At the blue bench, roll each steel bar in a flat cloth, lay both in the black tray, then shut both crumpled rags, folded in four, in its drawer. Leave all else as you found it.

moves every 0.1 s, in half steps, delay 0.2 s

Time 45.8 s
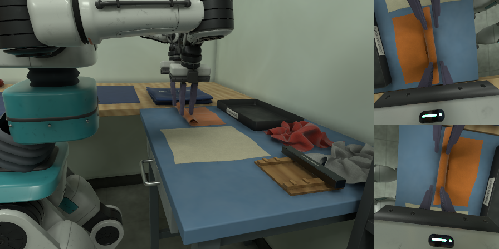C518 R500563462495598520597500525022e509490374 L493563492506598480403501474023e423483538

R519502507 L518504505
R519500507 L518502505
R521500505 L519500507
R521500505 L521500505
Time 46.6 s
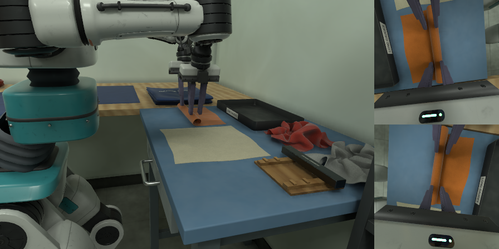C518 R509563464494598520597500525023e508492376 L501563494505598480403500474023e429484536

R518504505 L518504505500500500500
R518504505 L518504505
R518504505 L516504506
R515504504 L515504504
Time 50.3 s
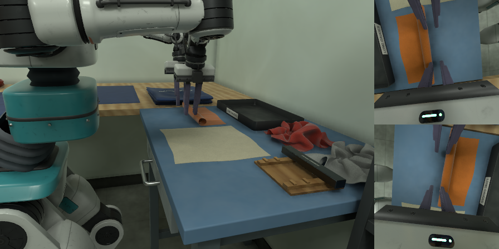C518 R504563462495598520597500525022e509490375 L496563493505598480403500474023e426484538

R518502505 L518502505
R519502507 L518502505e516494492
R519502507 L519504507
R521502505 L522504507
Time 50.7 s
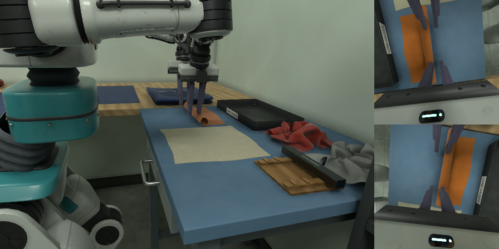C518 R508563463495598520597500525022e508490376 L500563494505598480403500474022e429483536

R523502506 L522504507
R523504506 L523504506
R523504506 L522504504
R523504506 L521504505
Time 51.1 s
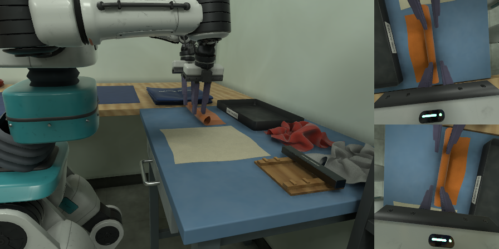C518 R512563465495598520597500525022e508491377 L504563495506598480403500474023e432483535

R523502506 L522504507
R522500507 L523504506
R522500507 L523502506
R523500506502500499497 L523500506
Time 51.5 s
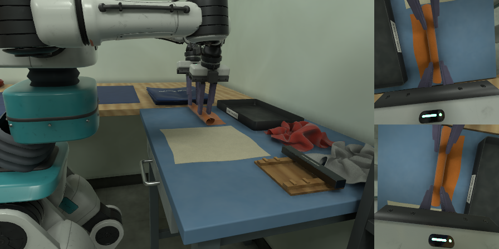C518 R517564466495598520597500525022e507492379 L509564496505598480403500474023e436484533

R522500504 L522500507
R521502505 L521502505
R521504505 L521502505
R521504505 L521504505
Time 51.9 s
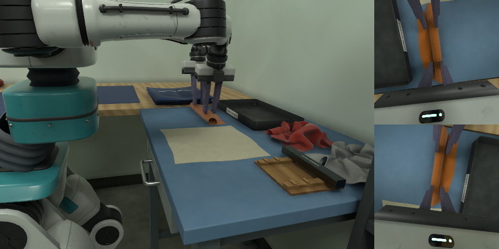C518 R522563467495598520597500525021e506493381 L514563497505598480403500474023e440484531

R521504505 L518504505
R518504505 L516504506
R517504503 L515504504
R515502504500500500503 L515504504
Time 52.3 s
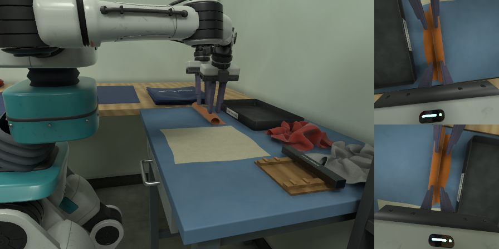C518 R526563468495598520597500526020e505494384 L518563499505598480403500474023e443485529

R514502503 L512506504
R511504502 L509506503
R508502502 L508506502
L507506503
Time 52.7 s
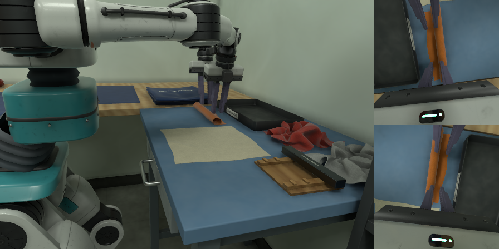C518 R529563469494598520597500526023e504494386 L521563499505598480403500474023e445486527

hold
R501502502
hold
hold
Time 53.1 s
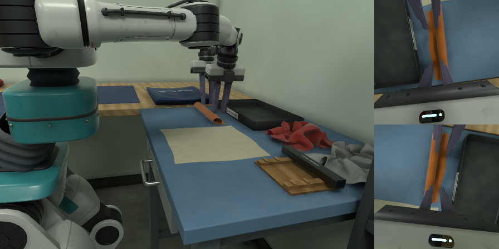C518 R529563469494598520597500526023e504494386 L522563499505598480403500474023e445486527

R500496500 L498500501
R498490501500500500497 L498494501500500500497
R498488501 L497490499
R497488499500500500494 L496488498500500500494
R488492496 L488492496
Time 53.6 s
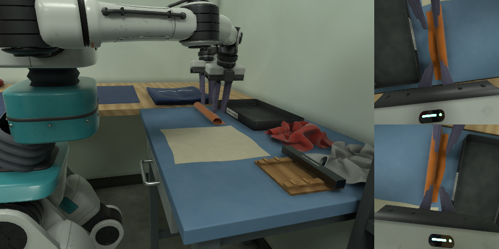C518 R529562469494598520597500525023e504494386 L521562499505598480403500474023e445485527

R479498495500500500496 L479498495500500500496
R470500491 L468500492e472488516
R462500490500500500497 L462500490
R462500490 L463500489
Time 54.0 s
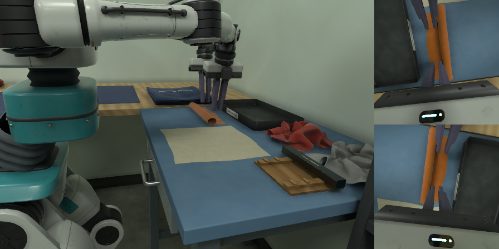C518 R526561468495598520597500525013e506492383 L518561498505598480403500474013e441484529

R467502491 L468502492
R478506493 L478504496
R485510496 L485508496500500500503
R491512497 L491512497
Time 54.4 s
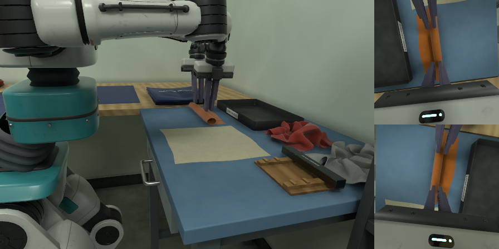C518 R518561466495598520597500525009e507491379 L511561497505598480403500474013e436483532

R494510499 L493512497
R498506501 L497508499
R501504502 L503502501500500500494
R507502503 L507502503
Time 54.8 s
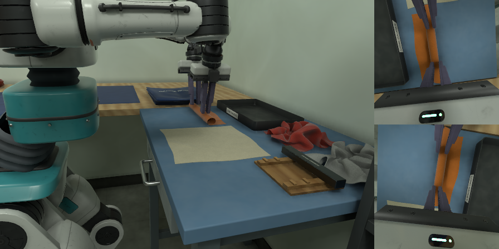C518 R517563466495598520597500525009e507492378 L509563496505598480403500474016e435483533

R512502504 L512504504
R515502504 L515502504
R518502505 L518502505
R518502505 L518502505
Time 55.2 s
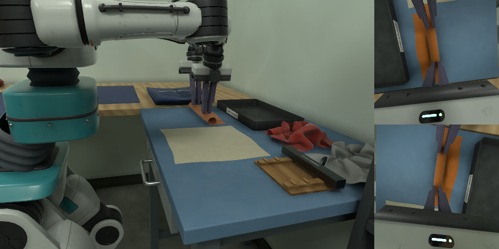C518 R518563466495598520597500525009e507493379 L511563496505598480403500474009e437484532

R521502505 L521502505
R523502506 L523502506
R526502507 L524502508
R524502508 L524502508
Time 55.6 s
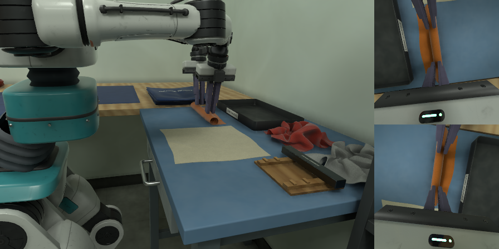C518 R523563467494598520597500525009e506493382 L515563497505598480403500474009e440485530

R524502508 L523502506
R523502506 L523504506
R523502506 L523504506
R521500505 L522502504
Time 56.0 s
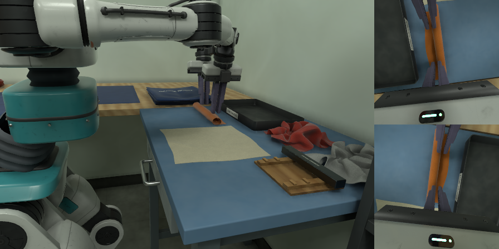C518 R528563469494598520597500526009e504494386 L520563499505598480403500474009e444485528

R518500505 L521500505
R515498504 L516500506
R513500505 L512500504
R509500503 L508500502
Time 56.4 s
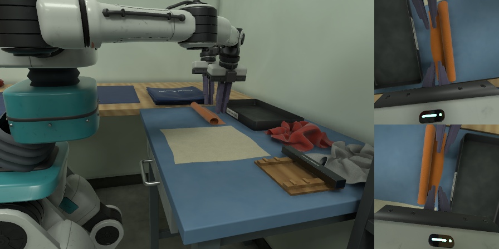C518 R532563470494598520597500525009e503495389 L524563500505598480403500474009e448487525

R506498501 L506498501
R503492501 L503492501
R501486502 L503484501
R500480500 L501480502
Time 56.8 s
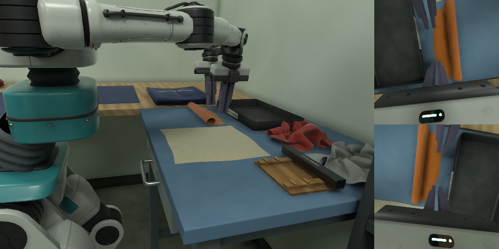C518 R534563470494598520597500526009e502495391 L526563500505598480403500474009e449487524

R500480500 L500482500
L500490500
R500496500 L500496500
R500500500
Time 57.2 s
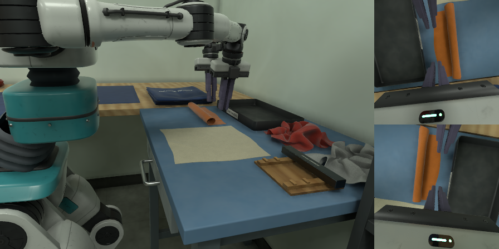C518 R534559470495598520597500525009e502493391 L526559501505598480403500474009e448485524

hold
R497500499500500500505 L497500499500500500505
R485502496 L485500496e488490508
R473502492500500500504 L471500493
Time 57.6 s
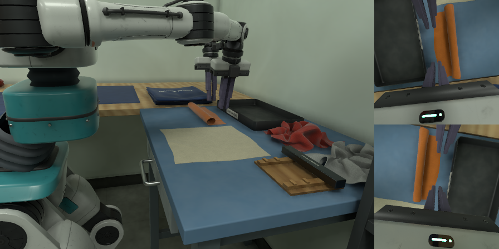C518 R534559470495598520597500525009e502493390 L526559500505598480403500474009e448485524

R461500488 L459500489
R451500488 L452502486
R447500485 L448502487
R447500485500500500504 L445502486500500500503
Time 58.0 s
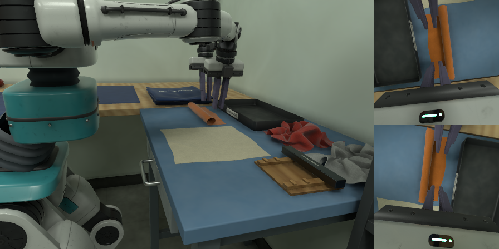C518 R526559468495598520597500525013e506492383 L518559498506598480403500474014e442483529

R448502487 L448500487
R451502488499500503505 L452500486
R462502490499500503500 L462502490
R473504492 L473504492
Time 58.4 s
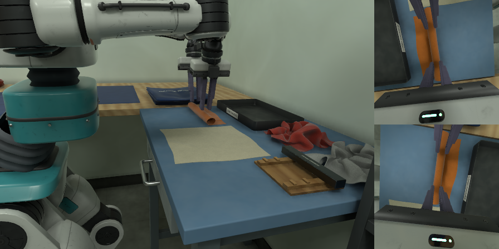C518 R514560465495598520597500525018e508490377 L506559495506598480403501474017e433482534

R482508495e501494494 L482506495
R489510498 L488510496
R492514498 L492516498
R492518498 L493520500
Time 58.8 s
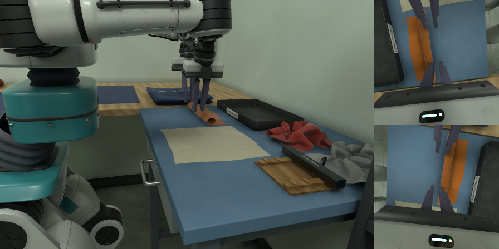C518 R510561464495598520597500525018e508489376 L502561494506598480403501474017e430483536

R496516498 L494516499
R500512500 L499510498
R508506502 L508504502e508492494
R518500505 L518500505e518494490
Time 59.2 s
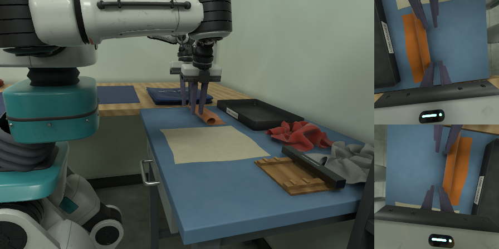C518 R509564464494598520597500525018e508491376 L501564494506598480403500474017e429484536

R521496505 L521496505
R518496505 L518498505
R515498504 L515498504
R517500503 L515500504
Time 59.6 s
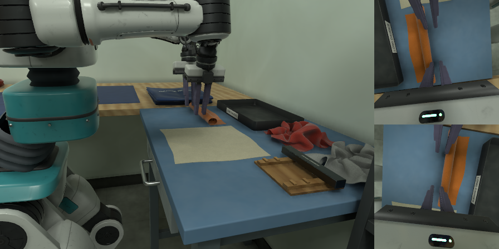C518 R513564465494598520597500525018e508491377 L505564495506598480403500474017e432483535

R515500504 L515502504
R515502504 L515502504
R515502504 L515502504
R515502504 L517502503
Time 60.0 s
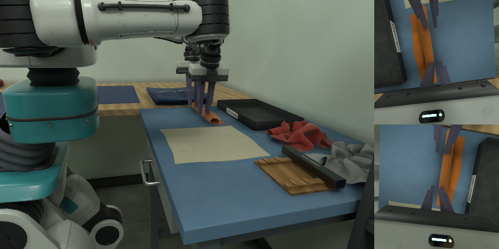C518 R516563466495598520597500525018e508492378 L508563496506598480403500474017e434483534

R515502504 L515502504
R515502504 L515504504
R518502505 L515504504
R518504505 L515506504
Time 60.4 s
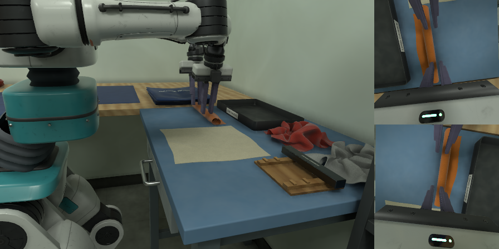C518 R519563466494598520597500525018e507492380 L511563497506598480403500474017e437484532

R515504504 L515508504
R515506504 L515508504
R515508504 L515510504
R517508503 L515510504
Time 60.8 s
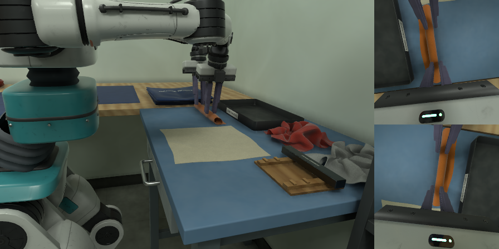C518 R522563467494598520597500525018e506493382 L515563498506598480403501474017e439484531

R515508504 L515510504
R515506504 L515508504
R515504504 L514504503
R515500504500500500497 L514502503499500503497
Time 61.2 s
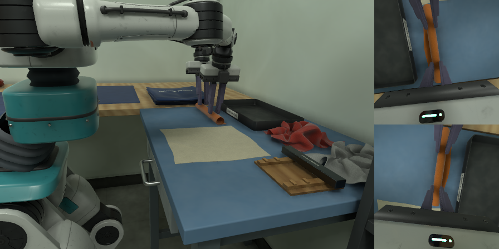C518 R526564468494598520597500525018e505494384 L518563498506598480403501474017e442485529

R515500504 L515502504500500500509
R515502504 L515502504500500500508
R515502504 L515504504
R515502504 L515504504500500500497
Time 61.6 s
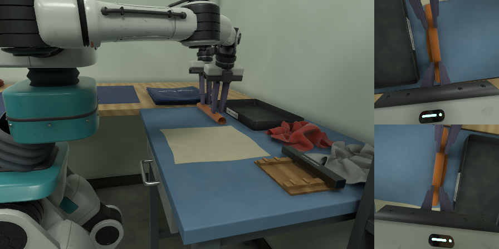C518 R529563469494598520597501525015e504494386 L521563499505598480403500474016e445485527

R515504504 L515504504
R515504504499500498496 L514506503500500500495
R515504504 L512506504
R515506504 L512506504
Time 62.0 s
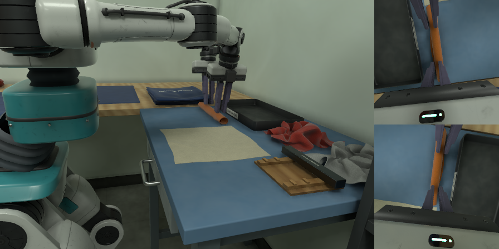C518 R532563470494598520597500525011e503495389 L524563500505598480403499474011e447486525

R514506503 L512506504
R512506504 L514506503
R512506504 L515506504
R515506504500500500497 L515508504500500500497
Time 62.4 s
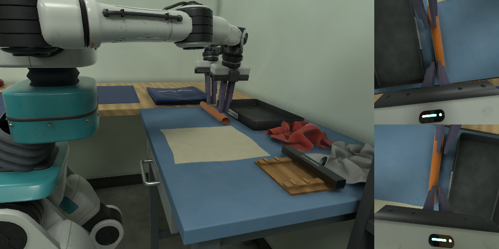C518 R535563471495598520597500525011e501495392 L527563501505598480403499474011e450487523

R515508504 L512510504
R513510505 L511510502
R509508503 L507510503
hold
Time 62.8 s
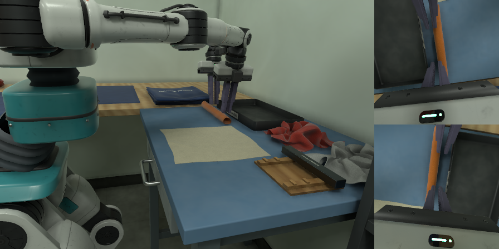C518 R537563471494598520597500525011e498496396 L530563501505598480403499474007e452488521

L500508500
hold
hold
hold
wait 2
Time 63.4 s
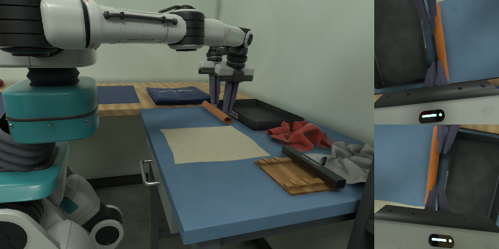C518 R538563471495598520597500525007e498496397 L530563502505598480403500474007e453488521

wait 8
L500506500
R500504500
L500504500
R500502500
L500502500
R501500502 L500500500
R501498502
R498496501 L500496500
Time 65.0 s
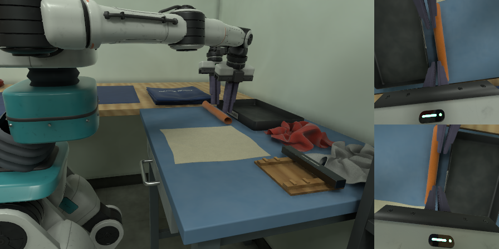C518 R538563471494598520597500525007e497496397 L530563502505598480403499474007e453488521

R500490500 L499492498
R500486500502500499503 L499486498500500500503
R497480499 L497480499
R497478499 L497478499
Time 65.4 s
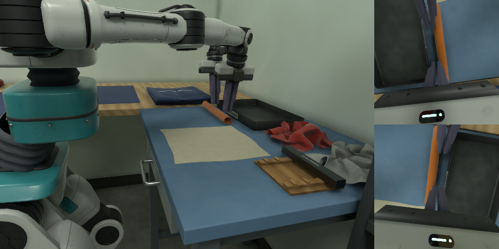C518 R538562471495598520597500525007e498495396 L530562501505598480403499474007e452487521

R497480499 L497480499
R497484499 L497484499
hold
R500498500 L500498500
